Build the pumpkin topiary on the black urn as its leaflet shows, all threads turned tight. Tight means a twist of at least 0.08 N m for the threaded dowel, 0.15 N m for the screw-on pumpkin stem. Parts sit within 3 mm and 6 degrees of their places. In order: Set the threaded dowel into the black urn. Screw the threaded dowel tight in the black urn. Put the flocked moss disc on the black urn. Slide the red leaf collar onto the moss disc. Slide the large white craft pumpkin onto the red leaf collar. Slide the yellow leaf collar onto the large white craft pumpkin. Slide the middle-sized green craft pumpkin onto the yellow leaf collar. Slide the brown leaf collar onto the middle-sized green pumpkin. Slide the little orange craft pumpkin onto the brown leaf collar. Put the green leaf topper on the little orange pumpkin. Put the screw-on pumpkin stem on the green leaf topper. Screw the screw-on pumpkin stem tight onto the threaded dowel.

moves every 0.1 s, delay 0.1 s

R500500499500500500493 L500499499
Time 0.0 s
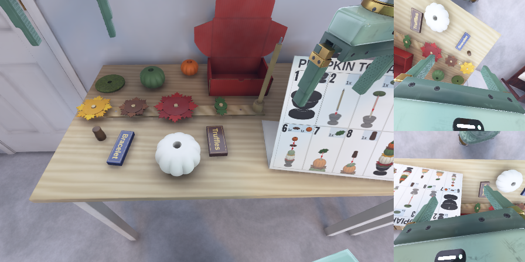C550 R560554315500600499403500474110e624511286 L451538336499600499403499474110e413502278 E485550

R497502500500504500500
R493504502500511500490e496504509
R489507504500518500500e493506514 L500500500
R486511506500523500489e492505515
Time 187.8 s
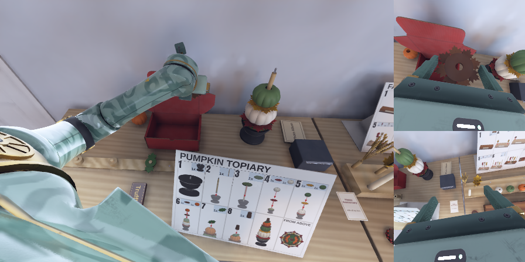C550 R651570307498577564600500503110e632540204 L501597382512570571598501483096e429589325 E533550

L547478508500514499500
L546478508500514499500
L546478507500514499500
L546479507500513499500
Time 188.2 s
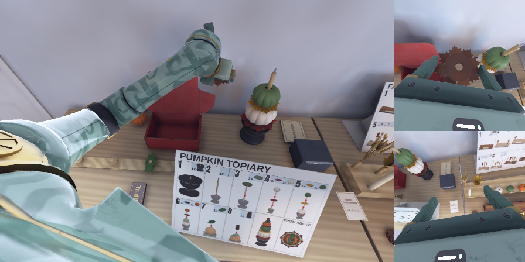C550 R651570307498577564600500503110e632540204 L522588386526570567593501462096e444584332 E533550

L544480507500513499500
L534484505500511499500
L523489503500507499500
L512494502499504499500
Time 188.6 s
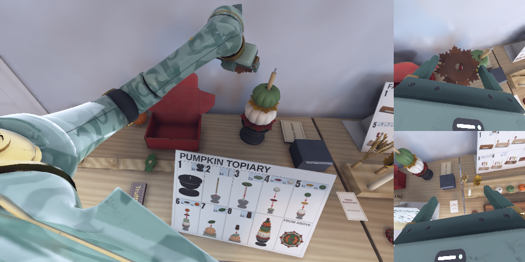C550 R651570307498577564600500503110e632540204 L539580388538570561585501447096e457577337 E533550

L505497501
hold
hold
hold
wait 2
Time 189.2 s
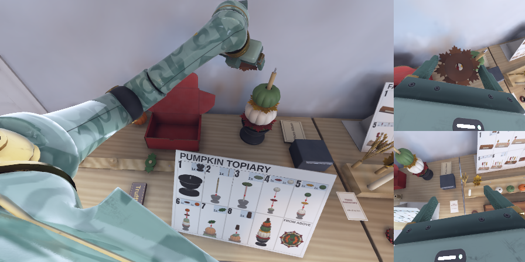C550 R651570307498577564600500503110e632540204 L541579389539570560584500445096e459576338 E533550

L510501502e511501498
L523502505
L534502507501500500500
L540503507
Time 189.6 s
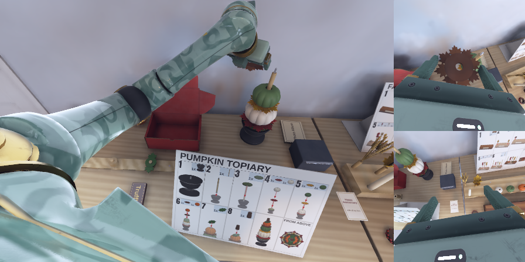C550 R651570307498577564600500503110e632540204 L548580390539570559584500445096e464576337 E533550

L542503508
L541503507
L532504505501500499500
L522506504
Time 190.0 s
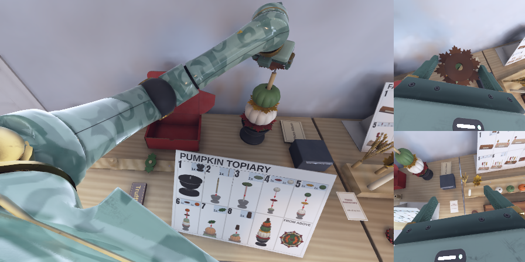C550 R651570307498577564600500503110e632540204 L566581393539570560584500445096e480569336 E533550

L511509502
L504512500
L500513500
L499512500
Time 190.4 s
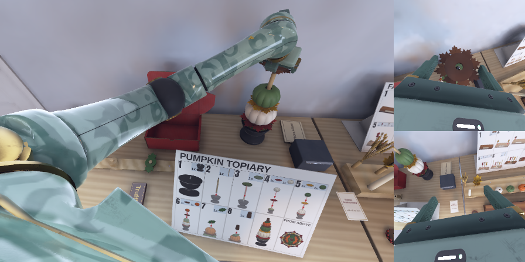C550 R651570307498577564600500503110e632540204 L570586394540569560584500445096e485568334 E533550

L499508500
L500504500
hold
hold
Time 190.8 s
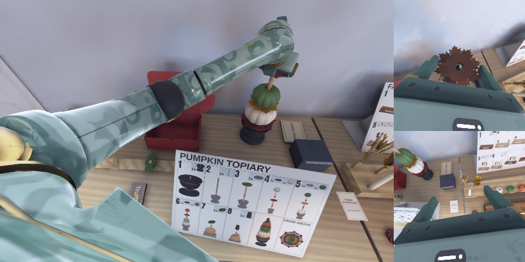C550 R651570307498577564600500503110e632540204 L570589394540569560584500445096e484570334 E533550

L499499499
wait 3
L500502500
L500504500
L500507499
